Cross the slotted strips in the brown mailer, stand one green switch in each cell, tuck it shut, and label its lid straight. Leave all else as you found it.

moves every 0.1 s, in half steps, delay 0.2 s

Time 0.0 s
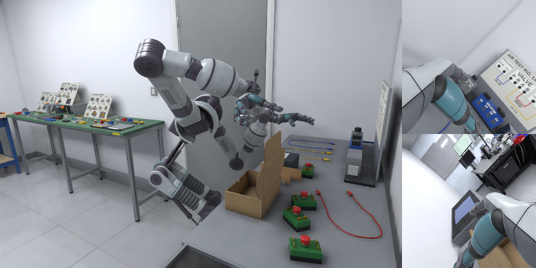C515 R551541459547525415411513455119t521486652i530630654m506630655e450490498 L652590616535519408406505465119t521513652i530370654m506370654e561680696

hold
R500494500 L500494500e498498487
R498482501e496490495 L500480500e492492466
R497466500e494478492 L498464501e490478453
R497452500e492470493 L497450500e493466450
R497444500e492464496 L499442498e500460453
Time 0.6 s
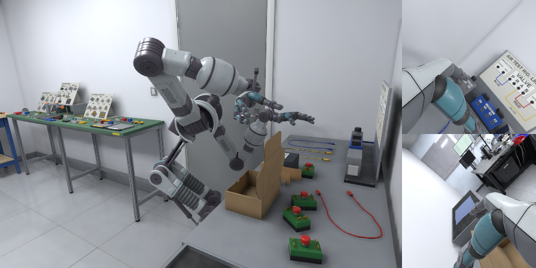C515 R551538460547525415411513455119t521486652i530630654m506630655e450489497 L652587616535519408406505465119t521513652i530370654m506370654e560679693

R500450500e495462496 L501446502e500458463
R503456500499500498500e499462496 L501454502e494460472
R503458500e501464494 L502460499e489462476
R500458500e499464496 L502460499e490462473
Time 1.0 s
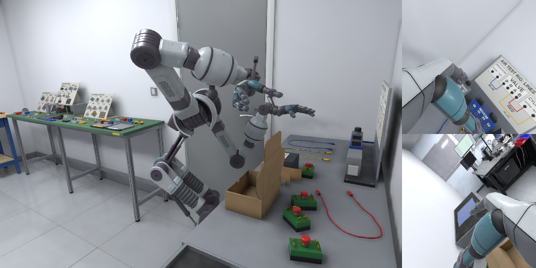C515 R551527459547525415412513455119t521486652i530630654m506630655e448481496 L651575616535519408406505465119t521513652i530370654m506370654e560671683

R500460500e501464494 L500462500e489464471
R502470499501500502500e506466491 L500472500e480468473
R503486498e507476490 Le475480476
L502500499
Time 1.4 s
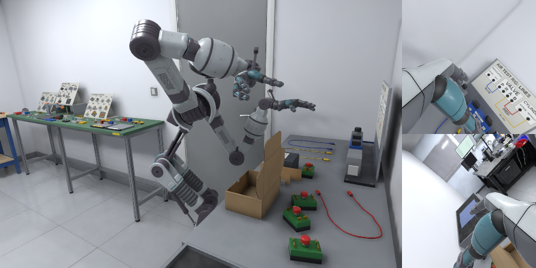C515 R551518459547524415412513455119t521486652i530630654m506630655e448473495 L651567616535519408406505465119t521513652i530370654m506370654e558662677

hold
hold
R500498503
hold
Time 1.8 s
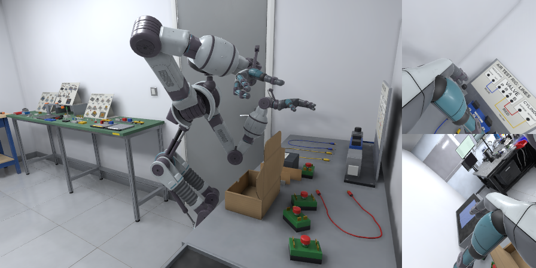C515 R551517459546525415411513455119t521486652i530630654m506630655e450470494 L652567616535520408406505465119t521513652i530370654m506370654e555660674

B499499499
B497496497
B494492494
B491487491
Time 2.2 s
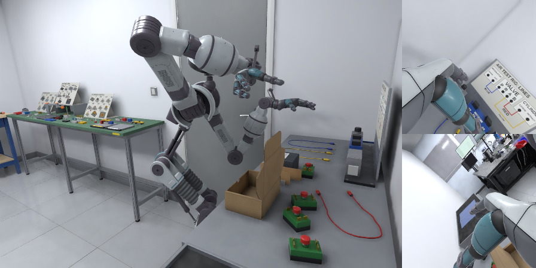C515 R551517459546525415411513455119t521486652i530630654m506630655e449470494 L652567615535519408406505466119t521513652i530370654m506370654e555660674

B489483488
B486480486
B484477483
B481474481
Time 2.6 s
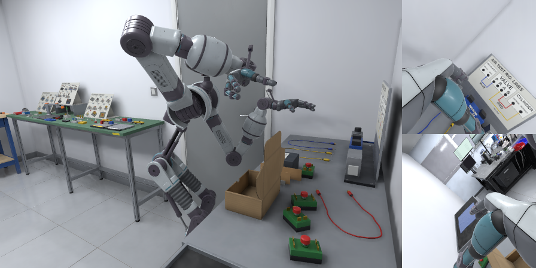C515 R541517452544525414410513458119t521486652i530630654m506630655e442470490 L646566605532519407405505468119t521513652i530370654m506370654e552660668

B479471479
B477469477
B476467475
B475465474
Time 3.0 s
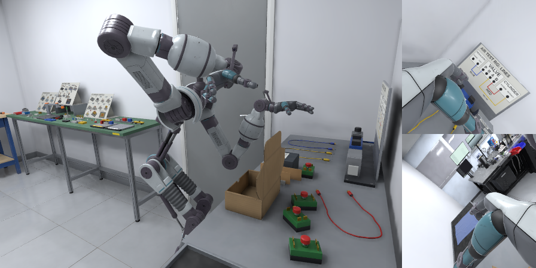C515 R520517439539525411408513463119t521486652i530630654m506630655e424470483 L634567585526519406404505474119t521513652i530370654m506370654e544660654

B474463473
B473462473
B472462472
B472462472
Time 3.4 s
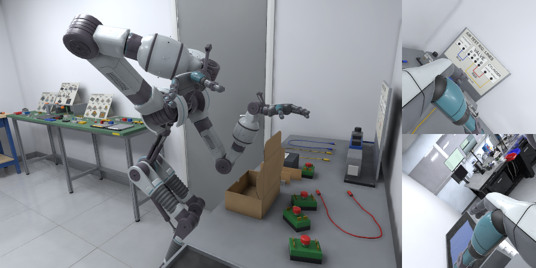C515 R495517424533525409406513470119t521486652i530630654m506630655e400470474 L619567563520519404402505481119t521513652i530370654m506370654e532660636

R498498501 B472462472
B473463473
B474464473
B475465474
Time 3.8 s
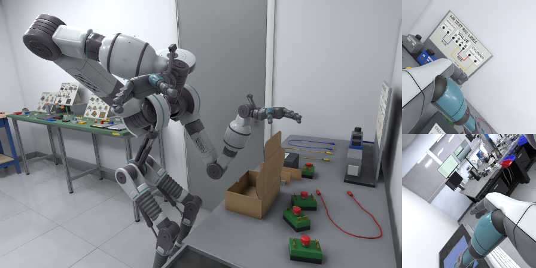C515 R458517408524525406403513479119t521486652i530630654m506630655e372470468 L594566534511519403401505490119t521513652i530370654m506370654e518660617

B476467476
B478469478
B480472480
B482475481
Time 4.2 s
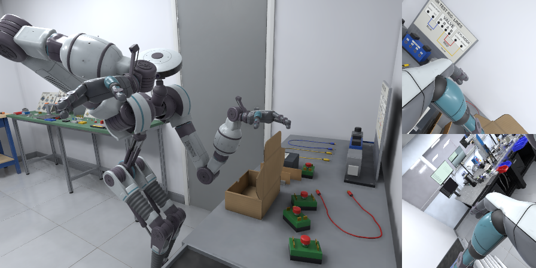C515 R428517397517525405402513486119t521486652i530630654m506630655e346470463 L574566513504519402400505497119t521513652i530370654m506370654e503660601

B484478484
B487481486
B490485489
B492489492
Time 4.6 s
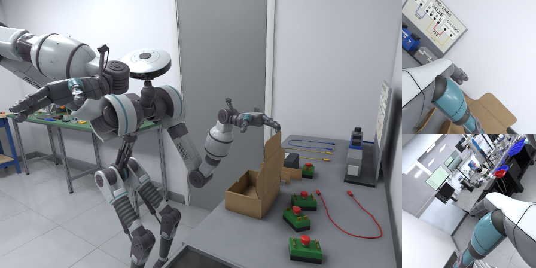C515 R406517391512525404401513491119t521486652i530630654m506630655e327470461 L558566499498519402400505503119t521513652i530370654m506370654e491660590

B495493495
hold
hold
hold
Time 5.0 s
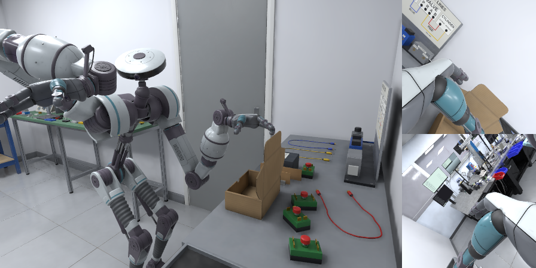C515 R397517389510525404401513493119t521486652i530630654m506630655e318470461 L551566493496519402400505505119t521513652i530370654m506370654e486660585

hold
hold
hold
hold
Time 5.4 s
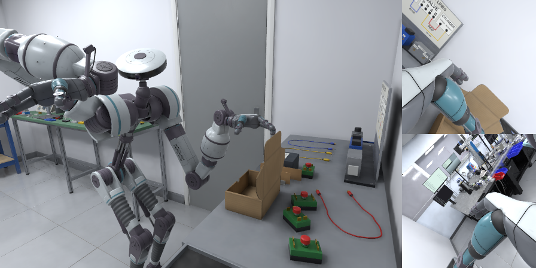C515 R398517389509525404401513494119t521486652i530630654m506630655e318470461 L552567494496519402400505505119t521513652i530370654m506370654e486660585

hold
hold
B507499500
B521497500
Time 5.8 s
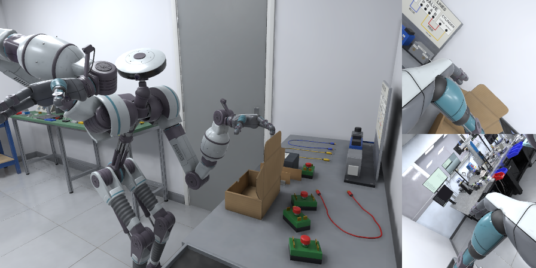C515 R398517389509525404401513494119t521486652i530630654m506630655e318470461 L552566494496519402400505505119t521513652i530370654m506370654e486660585

B536495499
B543494499
B540494500
B527496500
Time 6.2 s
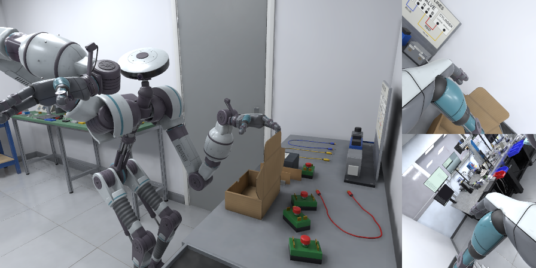C515 R404516383510525404401513493119t521486652i530630654m506630655e324470456 L558566487496519402400505505119t521514652i530370654m506370654e492660580

hold
hold
hold
hold
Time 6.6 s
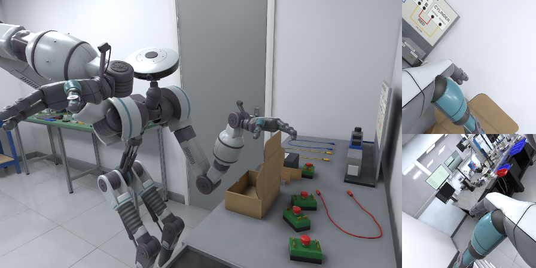C515 R414517374509525404401512494119t521486652i530630654m506630655e333470447 L568567479496520402400504505119t521514652i530370654m506370654e502660571

hold
hold
hold
hold
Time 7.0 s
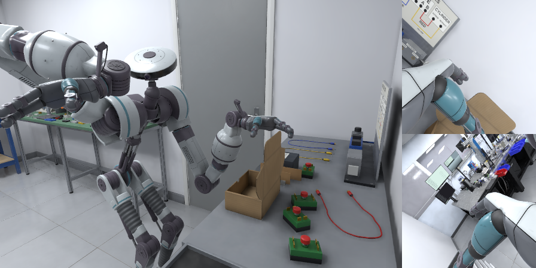C515 R413517376509525404401513494119t521486652i530630654m506630655e332470448 L567567480496520402400505505119t521514652i530370654m506370654e501660572

hold
hold
R499542496517500492500t500502501i500498501m500498500 L507504500507500475500t500498501i500502501m500502500
R495582494534498485500t500505501i500494501m500494500e478528487 L510506503512498449500t500495501i500506501m500506500
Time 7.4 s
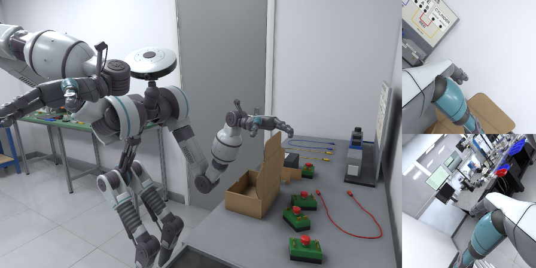C515 R412517376509525404401513494119t521486652i530630654m506630655e332470448 L566566481496519402400505505119t521514652i530370654m506370654e501660572

R493598498543498481500t500509501i500491501m500491500e478524497 L513514508518498440500t500491501i500509501m500509500
R496594505543498478500t500510501i500490500m500489500e470536490 L520524513522500442500t500490501i500510500m500511500
R505594514545496477500t500511500i500490500m500489500 L530532517527502445500t500489500i500510500m500511500
R512594516544496475500t500511500i500490500m500489500 L536536518531506447500t500489500i500510500m500511500
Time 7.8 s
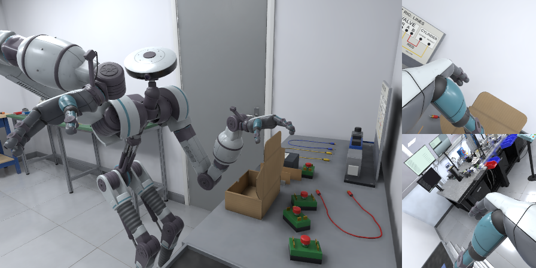C515 R412534376514545412403525497108t522493653i530621655m506623654e329475446 L569569481505530405408538507108t522507653i530379655m506377654e504661584

R520594520545496474500t500511500i500490500m500489500 L537532520537510453500t500489500i500510500m500511500e574450617
R526588528544496472500t500511500i500490500m500489500 L539526523542514459500t500489500i500510500m500511500e590428615
R532578533543496471500t500511500i500489500m500489500 L539520523542520466500t500489500i500511500m500511500e603402618
R536568535540496470500t500510500i500489500m500489500 L539520523541526472500t500490500i500511500m500511500e603384615
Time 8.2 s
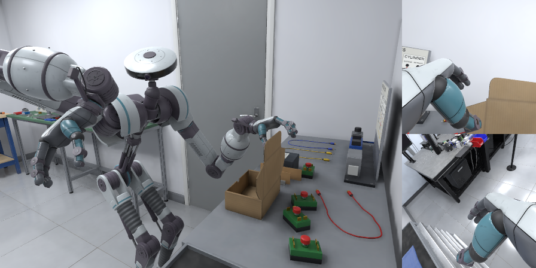C515 R415555380528567431410543506082t522507653i530609655m506609654e321488440 L577576486515549414428565524082t522493653i530391655m506391654e517654609

R543562541541498467500t500510500i500489500m500489500 L539518523542530476500t500490500i500511500m500511500e599368606
R552560546543498463500t500509500i500489500m500489500 L541520525545536479500t500491500i500511500m500511500e591360589
R561552549545498459500t500509500i500489500m500488500 L539518523545542484500t500491500i500511500m500512500e580366560
R567542550545500457500t500509500i500489500m500488500 L538518521543544488500t500491500i500511500m500512500e569386526
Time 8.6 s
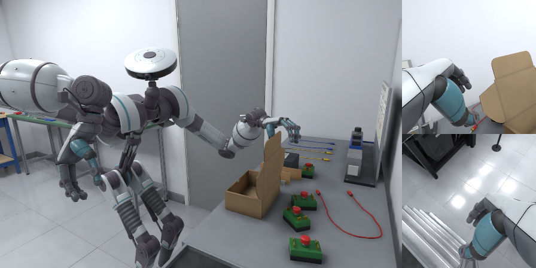C515 R425571390546575453422560520056t522519653i530595655m506596655e316502434 L585582491513571431451566557056t522481653i530405655m506405654e538631632

R573528551547502455500t500509500i500494500m500493500 L535514517539548489500t500490500i500506500m500506500e558414492
R577516550545504454500t500510500i500494500m500495500 L530514513537550490500t500490500i500506500m500505500
R579502543544506452500t500500499i500497500m500499500 L526510511536552491500t500498499i500504499
R582490536541506452500t500507498i500491498m500495499 L520508507534554492500t500501500i500501500m500501500
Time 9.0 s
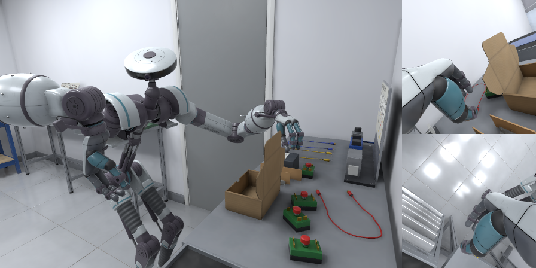C515 R441579402569568476444571542033t522530653i530584655m506583655e313515430 L592586497503588452481547586033t522470653i530416655m506416655e552608639

R581478529541508452500t500501500i500498500m500498500 L515508504531556492500t500499500i500501500m500502500
R580468520541512452500t500502500i500498500 L512508499530558490500t500494499i500503499m500502499
R577460510541516452500t501510498i500494498m500497499 L509512498527558490500t500499500i500501500m500501500
R576454501543518453500t500500501i500502500m500501500 L506514498526558491500t500498500
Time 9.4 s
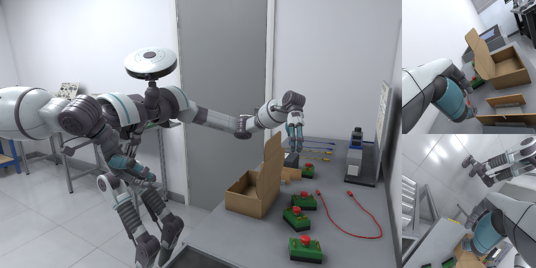C515 R459575410588546489473569567024t522535653i530578654m506580654e313525426 L596589499495597475521526594029t522468653i530419655m506419655e562598626

R574450490542520456500t500499501 L503510498518542494500t500493499i500504500m500502500
R572448476541524457500t499496502m500502501 Lt500501500i500499500m500501500
R568448467542528459500t500499500 L499500498504504499500t500501500i500499500m500499500
R563448458543530463500 L498500501t500503501m500499500
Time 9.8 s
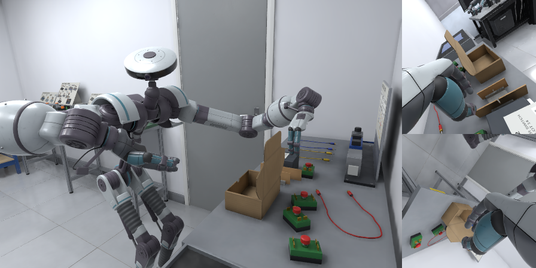C515 R474565410596523487500552586022t522537653i530578654m506580654e316533422 L597591500495599490552512584024t522464653i530420655m506420654e567591610

R561456445543532468500
R561466435546534471500
R561480428548536477500
R558490424547536483500
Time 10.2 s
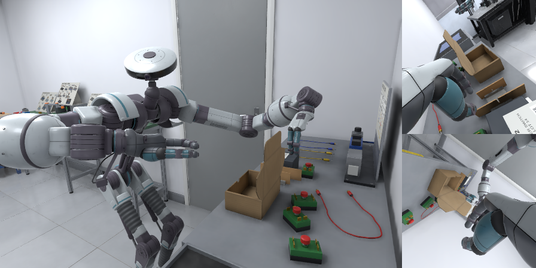C515 R488554400595504470529519594024t522536653i530580654m506581655e321541416 L597591500495600491554510584025t522465653i530420654m506420654e568590609

R553504431546534491500
R550516440543532498500
R545520449540528503500
R532518466531518505500
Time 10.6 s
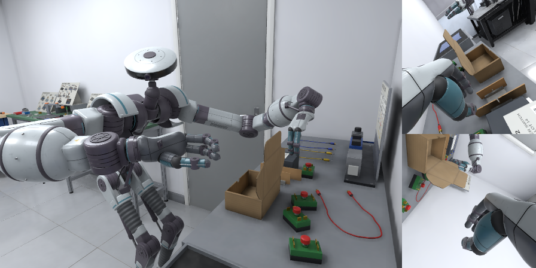C515 R502552382584510446555478581024t522536653i530580654m506581655e330549408 L597592500495600492554510584025t522464653i530420654m506420654e568590609

R523516481521512505500
R519514486516510505500
R519516486518510507500
R520518487519508508500
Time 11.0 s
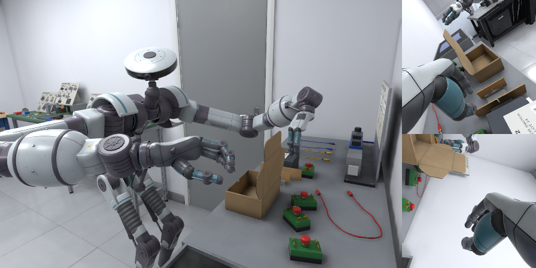C515 R508557375576525440565464567024t522536653i530580654m506581655e338552404 L597592500495600492554510584025t522464653i530420654m506420654e568590609

R524522489521508512500
R533534498530508517500
R541544505537508523500
R547552520539504529500
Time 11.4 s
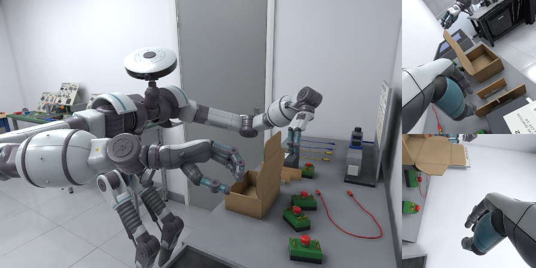C515 R513563373570540440572459557024t522536653i530580654m506581655e344553401 L597591500495600492554510584025t522464653i530420654m506420654e568590609

R550554537543500535500
R539540539534496529500
R518518521516498515500
hold
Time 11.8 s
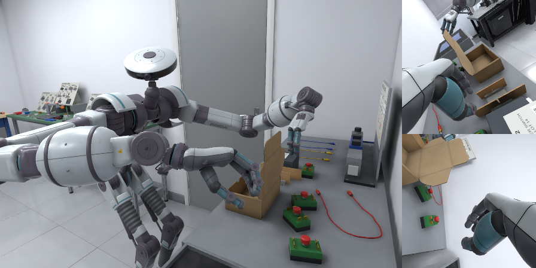C515 R522574377558566453581460544024t522536653i530580654m506581655e357554395 L597592500495600492554510584025t522464653i530420654m506420654e568590609

hold
hold
hold
hold
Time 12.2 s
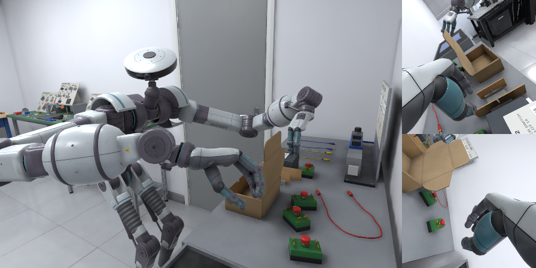C515 R523576380554573458583463542024t522536653i530580654m506581655e361554394 L597591500495600492554510584025t522464653i530420654m506420654e568590609

L502502499
L500502500
hold
hold
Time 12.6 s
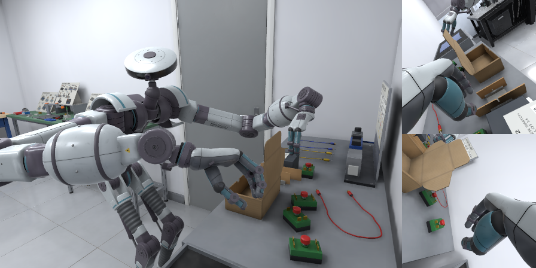C515 R524576380554573458583463542024t522536653i530580654m506581655e361554394 L598592499495600492554510584025t522464653i530420654m506420654e568590609

hold
Le504484509
Le509462526
Le511448534
Le509446533
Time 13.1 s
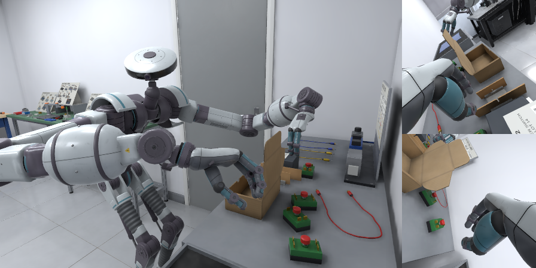C515 R524576380554573458583463542024t522536653i530580654m506581655e361554394 L597592499495600492554510584025t522464653i530420654m506420654e568589610

Le508446531
Le507448527
Le506448525
Le505448521
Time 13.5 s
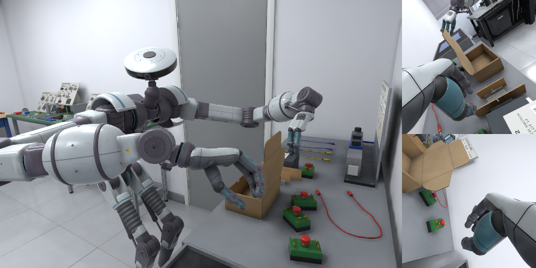C515 R524576380554573458583463542024t522536653i530580654m506581655e361554394 L598592500495600492554509584025t522464653i530420654m506420654e570578616

L500500500e504448519
Le503448518
Le502448516
Le501448512
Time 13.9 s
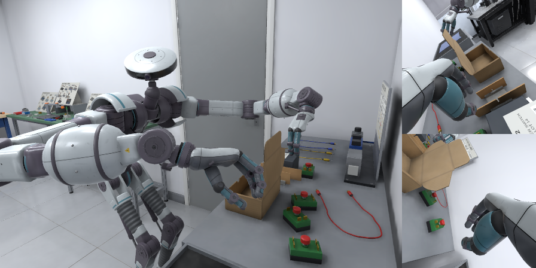C515 R524576380554573458583463542024t522536653i530580654m506581655e361554394 L598592500495600492554509584025t522464653i530420654m506420654e571567621

Le500450510
Le499464508
hold
hold
